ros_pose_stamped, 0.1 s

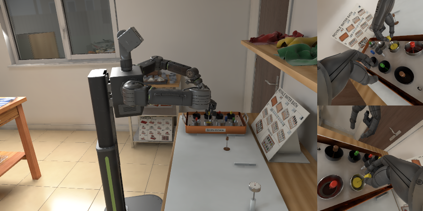R 532 33 129, 1 3 -100, 83 55 3, 7, tips 13 29 104, 20 48 105, 5 50 105, -8 35 50, -18 34 45. L 549 179 162, 0 0 -100, -69 73 0, 28, tips 13 -19 105, 20 -60 106, 6 -60 106, -8 -34 55, -18 -32 49. Base. Camera 61 -1298 709, 11 93 -35, 99 -14 -6
right_pose: {position: {x: 0.5323, y: 0.0330, z: 0.1291}, orientation: {x: -0.474, y: -0.881, z: -0.015, w: 0.000}}
right_gripper: {position: 0.0070}
right_thumb: {thumb_x: 0.0129, thumb_y: 0.0293, thumb_z: 0.1040}
right_index: {index_x: 0.0205, index_y: 0.0481, index_z: 0.1055}
right_middle: {middle_x: 0.0045, middle_y: 0.0495, middle_z: 0.1050}
right_ring: {ring_x: -0.0082, ring_y: 0.0352, ring_z: 0.0503}
right_little: {little_x: -0.0182, little_y: 0.0337, little_z: 0.0452}
left_pose: {position: {x: 0.5494, y: 0.1792, z: 0.1618}, orientation: {x: 0.369, y: -0.929, z: -0.001, w: 0.001}}
left_gripper: {position: 0.0284}
left_thumb: {thumb_x: 0.0127, thumb_y: -0.0188, thumb_z: 0.1048}
left_index: {index_x: 0.0204, index_y: -0.0599, index_z: 0.1058}
left_middle: {middle_x: 0.0057, middle_y: -0.0598, middle_z: 0.1056}
left_ring: {ring_x: -0.0083, ring_y: -0.0336, ring_z: 0.0554}
left_little: {little_x: -0.0180, little_y: -0.0323, little_z: 0.0495}
base: {forward: 0.0000, left: 0.0000, turn_left: 0.000}

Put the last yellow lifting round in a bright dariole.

right_pose: {position: {x: 0.5322, y: 0.0321, z: 0.0953}, orientation: {x: -0.473, y: -0.881, z: -0.020, w: 0.000}}
right_gripper: {position: 0.0000}
right_thumb: {thumb_x: 0.0129, thumb_y: 0.0333, thumb_z: 0.1030}
right_index: {index_x: 0.0191, index_y: 0.0454, index_z: 0.1046}
right_middle: {middle_x: 0.0045, middle_y: 0.0467, middle_z: 0.1038}
right_ring: {ring_x: -0.0083, ring_y: 0.0353, ring_z: 0.0499}
right_little: {little_x: -0.0180, little_y: 0.0337, little_z: 0.0453}
left_pose: {position: {x: 0.5496, y: 0.1792, z: 0.1617}, orientation: {x: 0.369, y: -0.929, z: -0.002, w: 0.001}}
left_thumb: {thumb_x: 0.0129, thumb_y: -0.0189, thumb_z: 0.1048}
left_index: {index_x: 0.0204, index_y: -0.0600, index_z: 0.1058}
left_middle: {middle_x: 0.0057, middle_y: -0.0600, middle_z: 0.1056}
left_ring: {ring_x: -0.0084, ring_y: -0.0335, ring_z: 0.0555}
left_little: {little_x: -0.0174, little_y: -0.0324, little_z: 0.0489}
